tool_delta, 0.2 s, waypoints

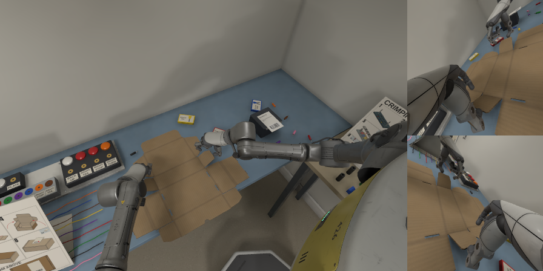R 28 874 582, -19 98 6, -95 -20 25, 35, tips 13 13 122, 16 81 124, 7 47 80, -11 43 71. L -221 873 440, 4 98 19, -26 20 -94, 34, tips 14 -14 122, 17 -81 123, 6 -47 80, -11 -44 71. Base. Camera 927, 1 79 61, 100 -2 0

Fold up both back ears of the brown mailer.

R515516494499501501486t503515498i500499499m500500500r499500500 L515484494501501499488t502487499i500500500m500501500r500500501 B500500500
